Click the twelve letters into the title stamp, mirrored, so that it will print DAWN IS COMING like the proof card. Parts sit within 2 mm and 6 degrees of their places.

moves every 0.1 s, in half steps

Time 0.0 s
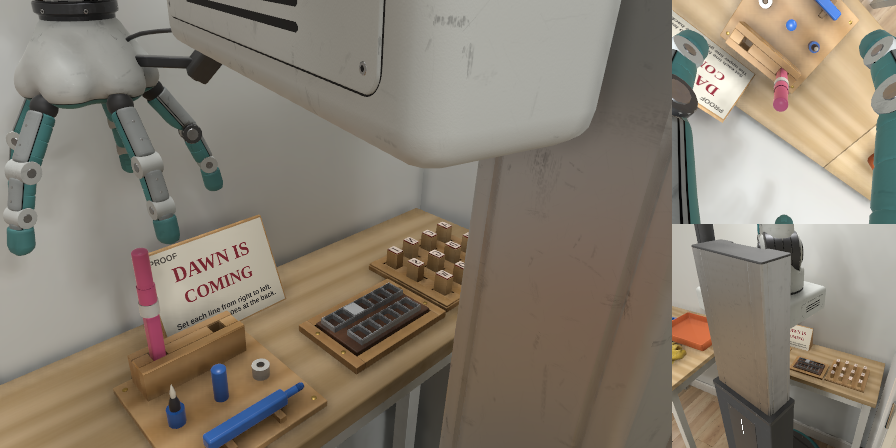C527 R449549358500600500412500453158t500410647i585472647m553573647r447573647l415472647e486392352

R502498500
B497499500
B489498500
B478496500
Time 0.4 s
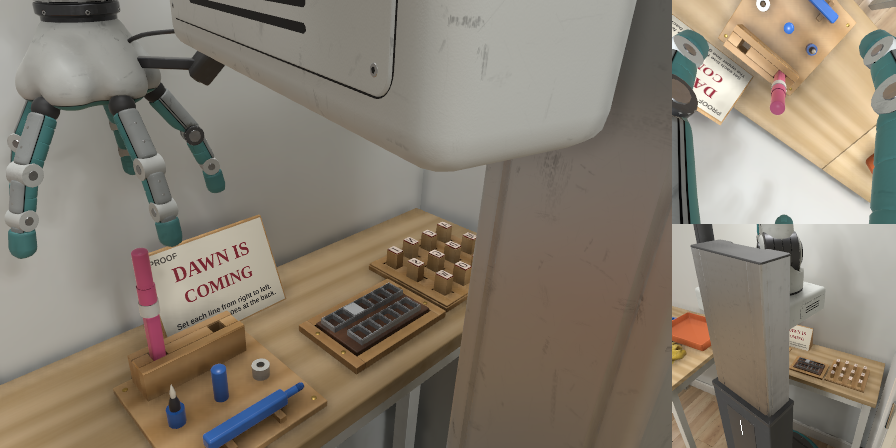C527 R451550357500600500412500453158t500410647i585472647m553573647r447573647l415472647e487392351

B468494500
B458492500
B450490500
B444489500
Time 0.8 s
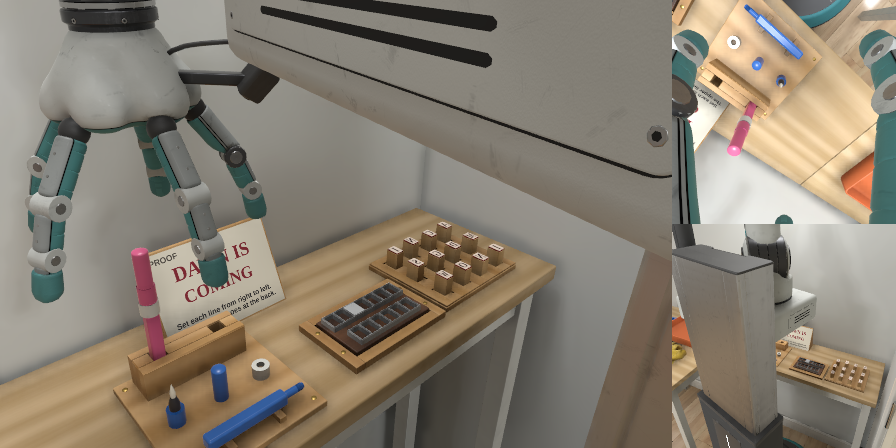C527 R463549341500600500412500453158t500410647i585472647m553573647r447573647l415472647e498392337

B440488500
B437488500
B435488500
B436488500
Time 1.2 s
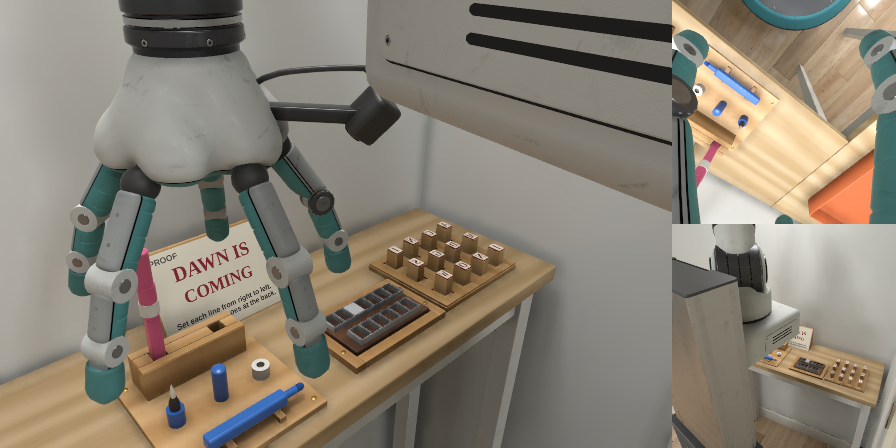C527 R481549318500600500412500453158t500410647i585472647m553573647r447573647l415472647e516392315

B439488500
B443489500
B449490500
B457491500
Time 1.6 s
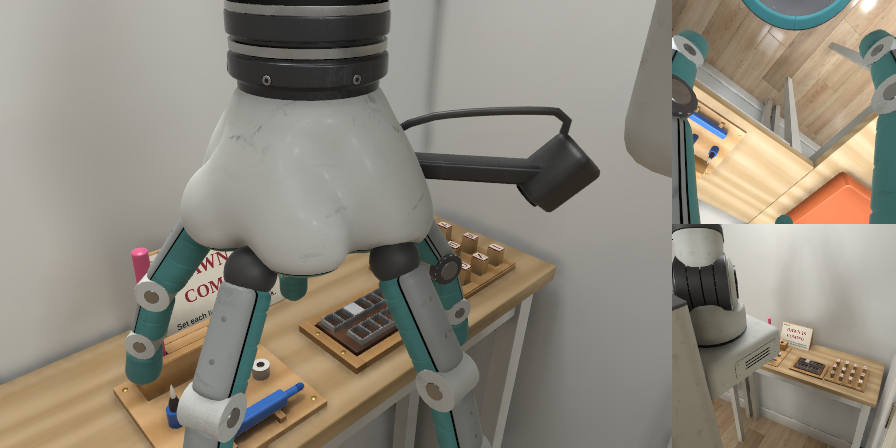C527 R497549299500600500412500453158t500410647i585472647m553573647r447573647l415472647e532392295

B466493500
B475495500
B486497500
hold
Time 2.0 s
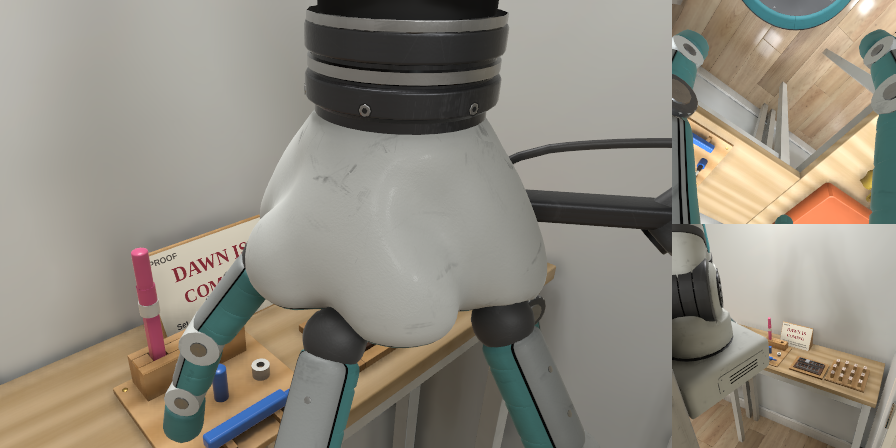C527 R503549291500600500412500453158t500410647i585472647m553573647r447573647l415472647e539392286

hold
R501500504
hold
hold
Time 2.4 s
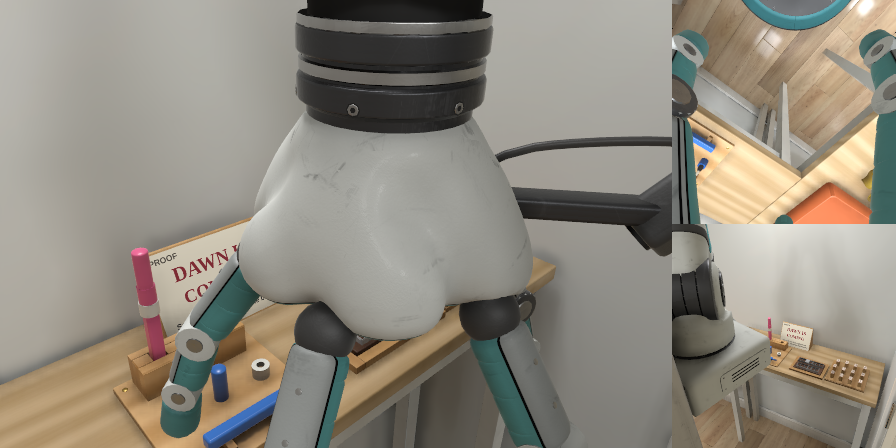C527 R502549292500600500412500453158t500410647i585472647m553573647r447573647l415472647e539392286

Rt500503500i505498497m499499499r501499499l502501499
Rt500507501i514496492m495493502r505493502l508503502
Rt500530507i516495491m489485505r511485505l518506505
Rt500530506i516495490m489485504r511485504l518506504
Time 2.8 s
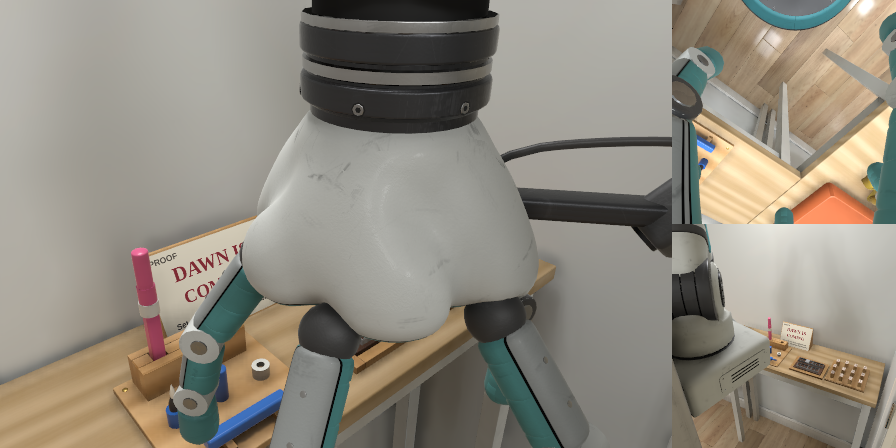C527 R502549292500600500412500453135t500429652i599468639m546563650r454563650l426476650e539392286

Rt500530504i514496490m489484503r511484503l518506503
Rt500528500i510497492m489484502r511484502l518506502
Rt500522498i506498494m489485500r511485500l518506500
Rt500515497m489485499r511485499l518506499
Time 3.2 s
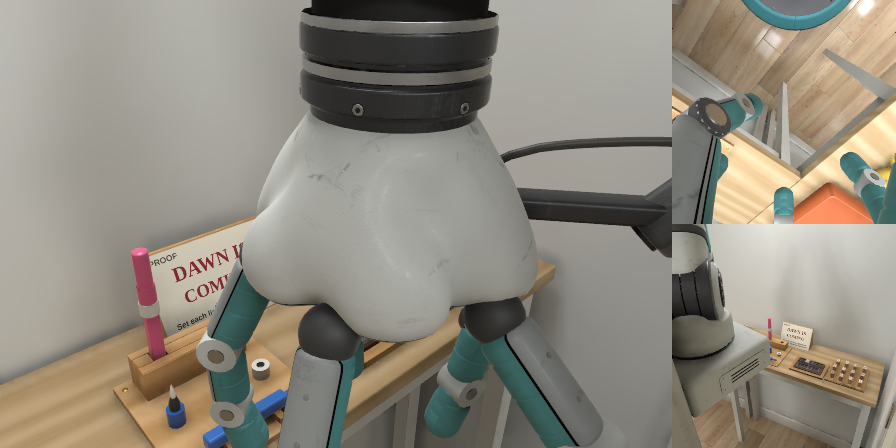C527 R502549292500600500412500453081t500463652i610464630m532544652r468544652l449483652e539392286

Rt500509496m489485498r511485498l518506498
Rt500508495m489485497r511485497l518506497
Rt500507496m490486496r510486496l517505496
Rt500504498m492489497r508489497l513504497
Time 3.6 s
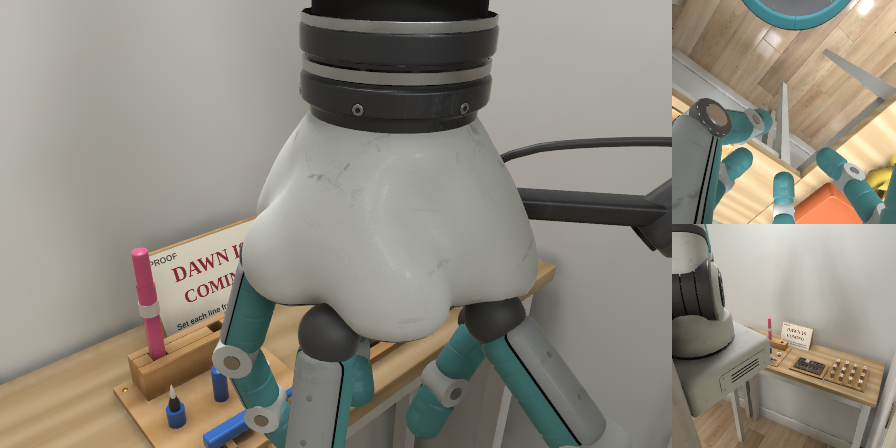C527 R502549292500600500412500453046t500473647i609465631m519526648r481526648l470490648e539392286

hold
hold
hold
R504498501
hold
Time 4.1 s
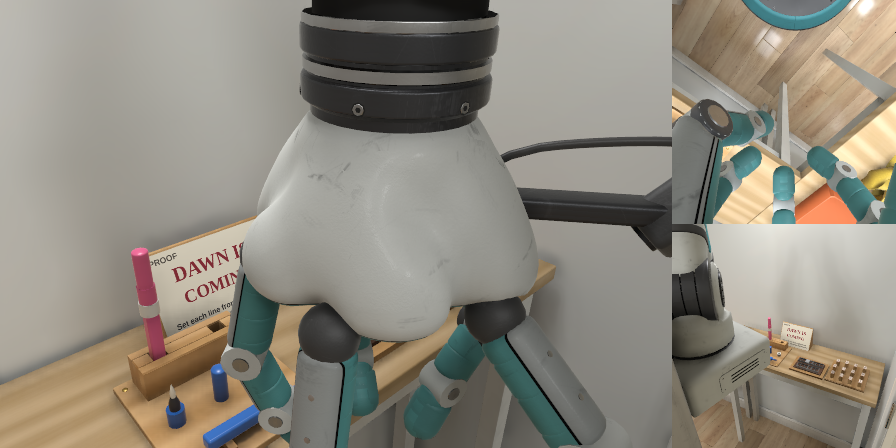C527 R503549292500600500412500453038t500474647i609465631m516522647r484522647l475492647e539392286

hold
R502498500
hold
R503498510500502500500
R504498528500506500500
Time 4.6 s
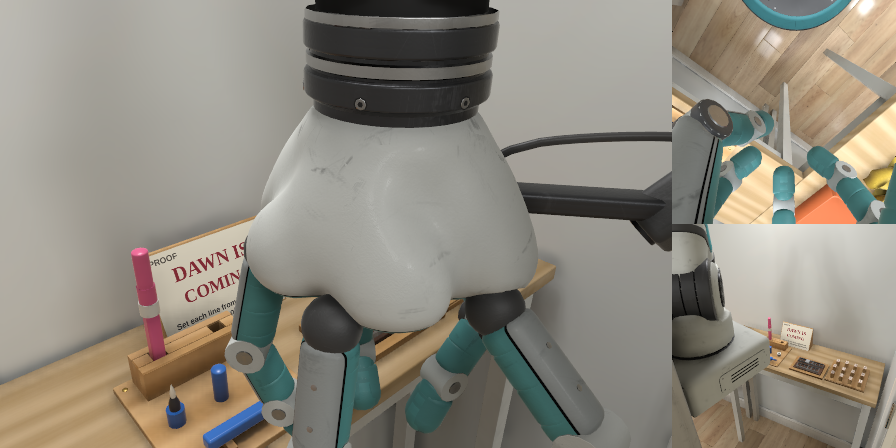C527 R503549294500600500411500454037t500474647i609465631m516522647r484522647l475492647e540392287

R505498548500512500500
R505500564500516500500
R507500580500518500500
R509498592500522500500
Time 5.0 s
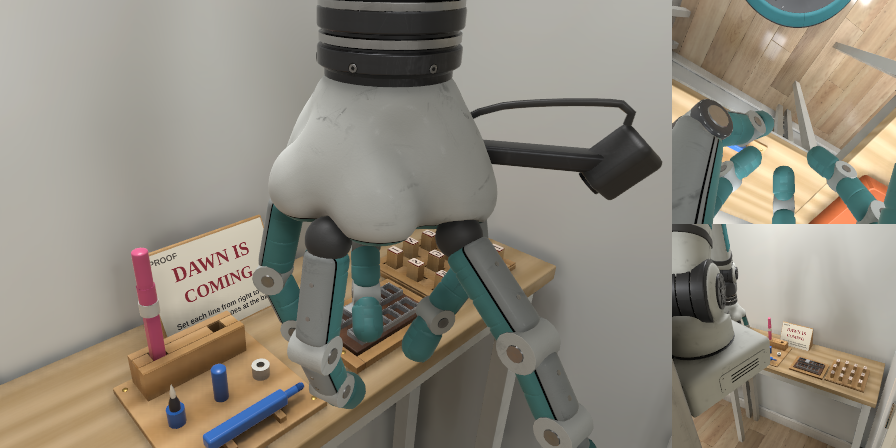C527 R504549309500600499406500466037t500474647i609465631m516522647r484522647l475492647e540392294

R510498600502524502500
R514500601502524500500
R518500600502524500500
R522500600502524500500
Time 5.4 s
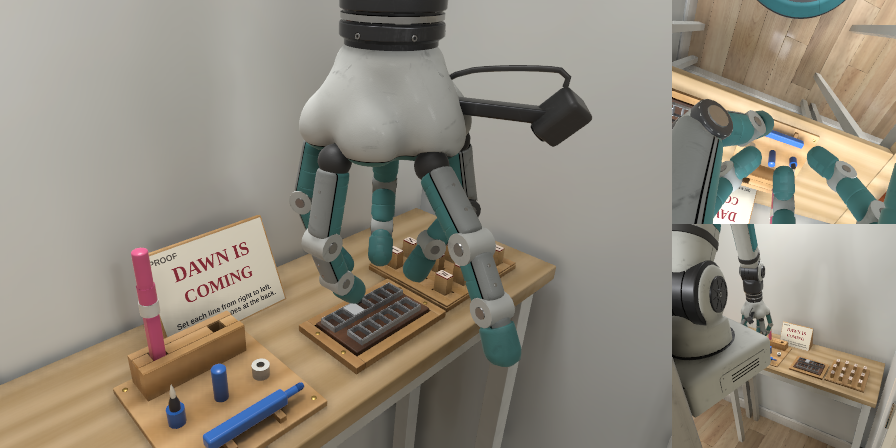C527 R507550331500600500401500484037t500474647i609465631m516522647r484522647l475492647e542394306

R526500597500524500500
R530500595500524500500
R534500594502524500500
R538502594502524500500
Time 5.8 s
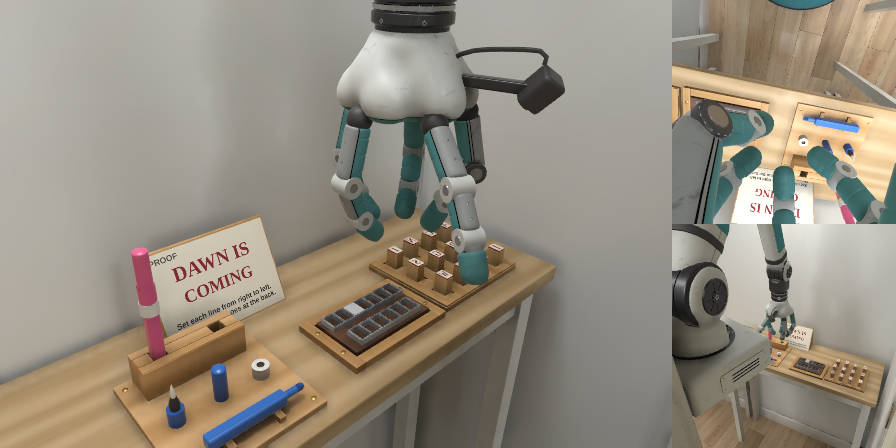C527 R513550353500600499400500502037t500474647i609465631m516522647r484522647l475492647e546397317

R542502593502524500500
R547502590502524500500
R551502588502522500500
R555504585502522500500
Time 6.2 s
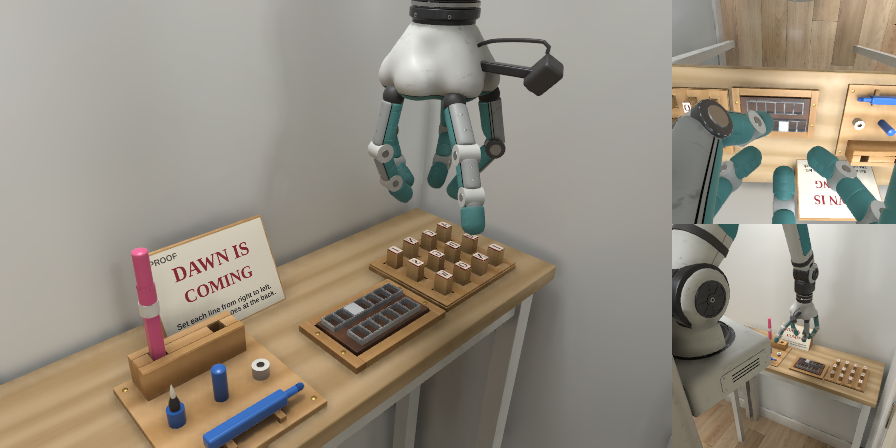C527 R523551373500600499402500520037t500474647i609465631m516522647r484522647l475492647e552401327

R554506581502524500500
R557508577500524500500
R554512567502520500500
R546516552502518500500
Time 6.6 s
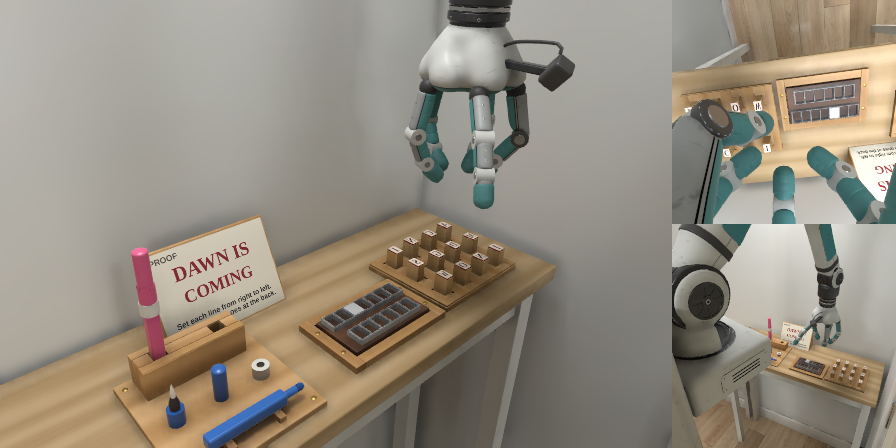C527 R534554389500600500407500536037t500474647i609465631m516522647r484522647l475492647e557406336

R531522534502514500500
R516528514500510500500
R504524501500506500500
hold
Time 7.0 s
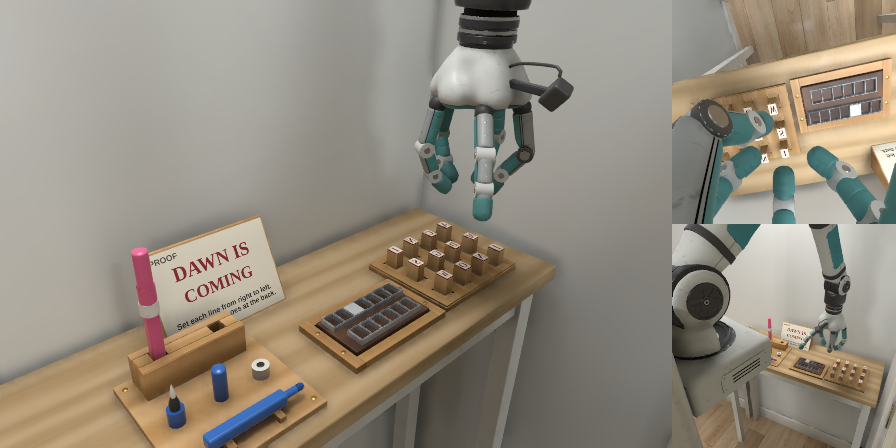C527 R537559392500600499409500542037t500474647i609465631m516522647r484522647l475492647e559410341

hold
R502498498
hold
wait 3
R502496498e501504496
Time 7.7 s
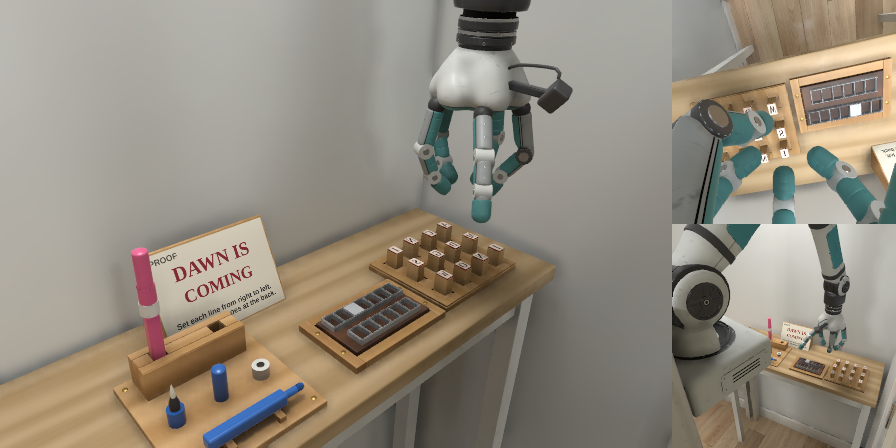C527 R537559392500600500409500542037t500474647i609465631m516522647r484522647l475492647e558410341

Re503506490
Re504508487
Re506510487
Re506514483
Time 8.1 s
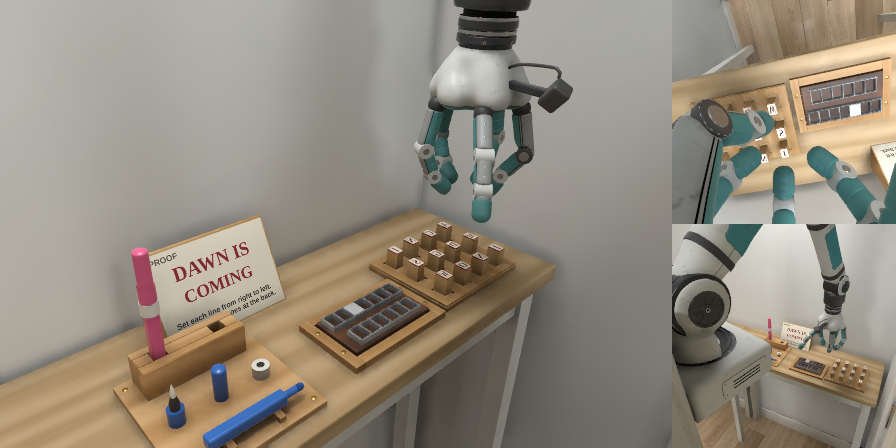C527 R537559392500600500409500542037t500474647i609465631m516522647r484522647l475492647e559412338

Re507516481
R502496500e509516479
Re509518479
Re509520479
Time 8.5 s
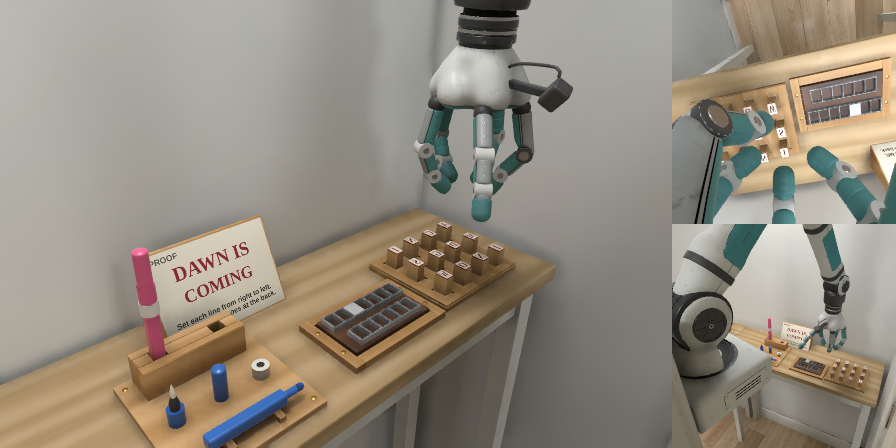C527 R537559392499600500409500542037t500474647i609465631m516522647r484522647l475492647e561415334

Re509522479
Re509522479
Re509522479
Re507522481
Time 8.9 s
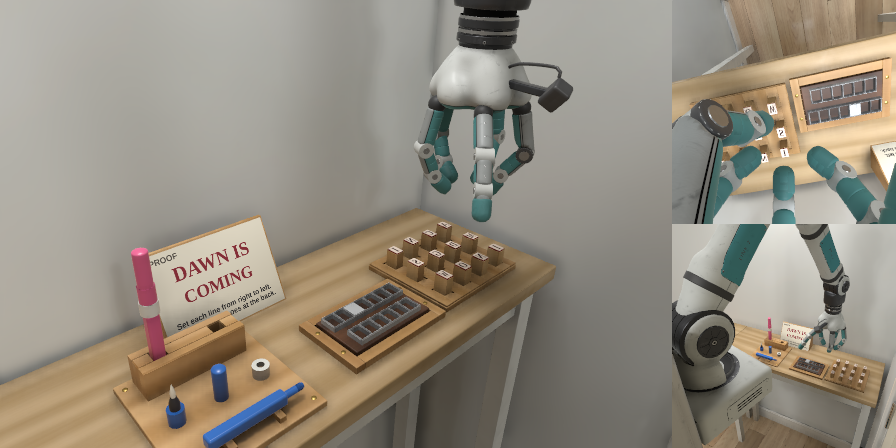C527 R537559392499600500409500542037t500474647i609465631m516522647r484522647l475492647e563420329

R502500500e506520483
Re504518487
Re505514489
Re503512492
